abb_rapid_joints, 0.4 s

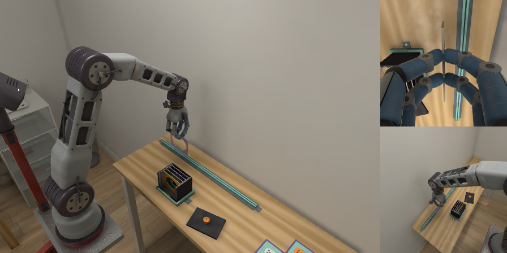R joints -2 18 105 0 56 1, 802 17 1015, 0 0 -100, 100 1 0, 0, tips 18 -7 145, 18 6 145, -18 6 144, -18 -7 145. Torso joints 372. Camera 160 -731 1767, 56 59 -58, 72 -70 -1
MoveAbsJ [-1.9,18.5,105.3,0.2,56.3,1.4], vmax, fine, tool0;
g_MoveTo 0.0;
Set_thumb [18.4,-6.6,144.7];
Set_index [18.4,6.4,144.5];
Set_middle [-18.4,6.4,144.4];
Set_ring [-18.4,-6.7,144.6];
Set_torso [372.0];

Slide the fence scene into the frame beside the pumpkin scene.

MoveAbsJ [4.7,8.5,116.9,0.1,55.0,-5.0], vmax, fine, tool0;
g_MoveTo 0.6;
Set_thumb [18.4,8.9,136.0];
Set_index [18.4,-16.7,131.0];
Set_middle [-18.4,-16.6,131.0];
Set_ring [-18.4,16.4,131.1];
